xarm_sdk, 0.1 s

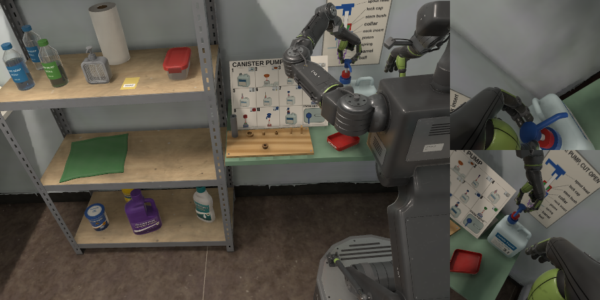R 280 2 1079, 0 0 -100, 100 0 0, 96, tips 15 -12 123, 21 106 124, 4 106 125, -13 107 122, -28 104 102. L 570 64 1004, 0 0 -100, 1 100 0, 25, tips 16 -25 124, 24 -65 125, 6 -65 125, -10 -43 56, -22 -41 51. Base. Camera -793 560 1742, 76 3 -65, -4 -100 -9
right.set_servo_cartesian([280.3, 2.5, 1078.6, -179.9, -0.2, 90.0])
right.set_gripper_position(850)
right.move_thumb(15.0, -12.0, 123.1)
right.move_index(21.1, 105.6, 124.2)
right.move_middle(4.0, 106.3, 125.3)
right.move_ring(-12.5, 106.7, 121.6)
right.move_little(-28.1, 104.4, 102.2)
left.set_servo_cartesian([570.2, 64.2, 1003.9, -179.9, 0.2, 179.3])
left.set_gripper_position(221)
left.move_thumb(15.9, -25.1, 124.3)
left.move_index(24.2, -64.6, 125.2)
left.move_middle(5.7, -65.4, 125.0)
left.move_ring(-9.8, -42.9, 56.3)
left.move_little(-21.7, -41.4, 51.4)
base.move(0.0, 0.0, 0.0)

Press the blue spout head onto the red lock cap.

right.set_servo_cartesian([280.7, 2.4, 1078.5, -179.9, -0.2, 90.0])
right.move_thumb(14.9, -12.0, 123.1)
left.set_servo_cartesian([570.6, 64.5, 1003.8, -180.3, 0.1, 179.2])
left.set_gripper_position(96)
left.move_thumb(15.9, -29.1, 123.3)
left.move_index(24.2, -62.7, 124.2)
left.move_middle(5.7, -63.4, 124.0)
left.move_ring(-10.0, -42.3, 55.9)
left.move_little(-21.0, -40.6, 52.0)
